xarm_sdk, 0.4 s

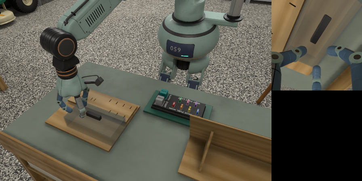R 650 -194 853, 0 -1 -100, 100 -2 0, 44, tips 0 -30 147, 26 15 147, -26 15 147. Base. Camera 1005 219 1354, -68 -35 -65, -43 90 -4
arm.set_servo_cartesian([649.9, -194.1, 853.3, 179.7, 0.4, 88.8])
arm.set_gripper_position(264)
arm.move_thumb(0.0, -30.2, 147.1)
arm.move_index(26.2, 15.2, 146.8)
arm.move_middle(-25.8, 14.7, 146.8)
base.move(0.0, 0.0, 0.0)

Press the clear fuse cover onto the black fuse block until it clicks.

arm.set_servo_cartesian([644.2, -155.2, 853.5, 179.4, 0.0, 88.3])
arm.set_gripper_position(262)
arm.move_index(26.3, 14.8, 147.1)
arm.move_middle(-25.8, 14.6, 146.8)
base.move(-0.1, 0.1, 0.0)
